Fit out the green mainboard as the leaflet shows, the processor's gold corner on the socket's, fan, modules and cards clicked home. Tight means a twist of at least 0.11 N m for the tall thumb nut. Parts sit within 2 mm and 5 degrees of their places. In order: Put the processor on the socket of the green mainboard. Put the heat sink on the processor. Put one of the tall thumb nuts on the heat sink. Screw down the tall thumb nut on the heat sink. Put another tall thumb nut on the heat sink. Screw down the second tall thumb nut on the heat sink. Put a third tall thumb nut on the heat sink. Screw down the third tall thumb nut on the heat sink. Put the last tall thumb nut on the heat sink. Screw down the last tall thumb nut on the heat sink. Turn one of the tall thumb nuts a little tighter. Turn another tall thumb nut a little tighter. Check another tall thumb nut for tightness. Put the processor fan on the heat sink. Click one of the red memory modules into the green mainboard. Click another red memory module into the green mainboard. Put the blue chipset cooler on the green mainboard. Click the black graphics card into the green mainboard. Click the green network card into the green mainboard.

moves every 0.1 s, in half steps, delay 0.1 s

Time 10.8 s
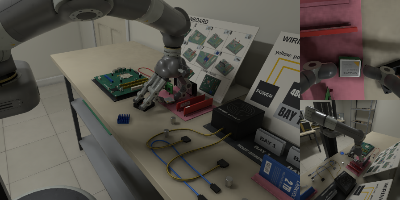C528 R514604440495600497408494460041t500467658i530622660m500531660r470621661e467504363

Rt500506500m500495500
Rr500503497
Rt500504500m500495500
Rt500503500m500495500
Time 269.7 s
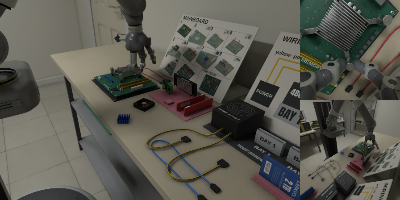C528 R485594497505599511546488588009t500482675i530601674m500514678r470598675e430459438

R500498500500548500500
R500498500499548498500i500497501
R500498500499546498500i500496501
R500498500500546500500
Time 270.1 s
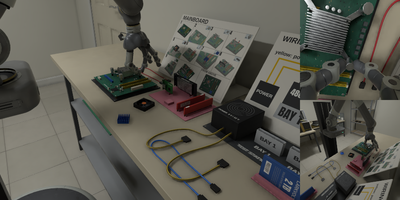C528 R485594497509599508575488566009t500482675i530598675m500514677r470595676e425459442

R500498500500542500500
R500498500500526500500
hold
hold
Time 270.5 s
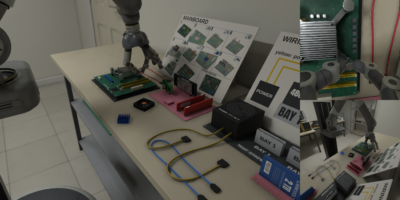C528 R485594497511599506588488545008t500482675i530594676m500514677r470595676e422459445

Rt500520491m500469484
Rt500506498m500490497
Rt500499500m500501500
Rt500498500m500502500
Rt500497499m500503499
Rt500496499i500502499m500505499r500502499
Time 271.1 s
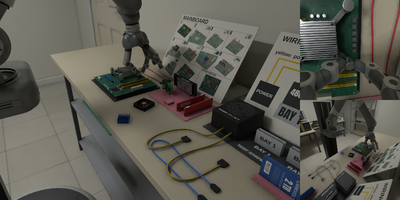C528 R485594497511599506588488545013t500480676i530594676m500516678r470595676e422459445

Rt500494500i500514493m500507500r500515492
Ri500517491r500517491
Rt500498501i500521488r500517490
Ri500515490r500515489
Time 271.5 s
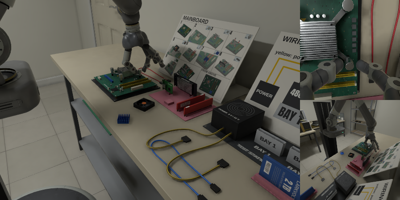C528 R485593497511599506588488545024t500475675i530605671m500522678r470606671e422459445

R500500500500490500500i500513490r500513490
R499500498500454500500r500510492
R501500497500420500500
R501498497500408500500i500503498r500503498
